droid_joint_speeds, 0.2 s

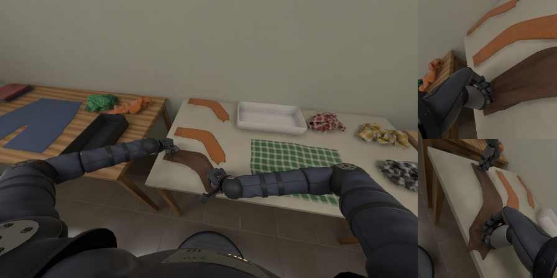R joints 60 24 -108 112 14 -62 78, 387 28 822, 0 1 -100, 82 57 0, 7, tips 15 35 124, 21 58 125, 4 58 125, -12 58 122, -28 60 109. L joints 46 56 -77 99 27 -48 64, 537 284 822, 0 0 -100, -100 -1 0, 7, tips 16 -35 125, 21 -57 126, 4 -57 125, -12 -58 121, -28 -60 109. Torso joints 766. Base. Head 8 50. Camera 126 11 1473, 64 9 -77, 14 -99 0

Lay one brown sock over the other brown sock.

[0.00, 0.00, 0.00, 0.00, 0.00, 0.00, 0.00, 0.86, 0.000, 0.000, 0.000, 0.004, 0.014, 0.000, 0.001, 0.005, 0.000, 0.000, 0.005, 0.000, 0.000, 0.008, 0.000, 0.00, 0.00, 0.00, 0.00, 0.00, 0.00, 0.00, 0.86, 0.000, 0.000, 0.000, 0.000, -0.017, -0.001, 0.001, -0.012, 0.001, 0.000, -0.018, 0.000, 0.000, -0.013, 0.000, 0.000, 0.000, 0.000, 0.00, 0.00, 0.00]
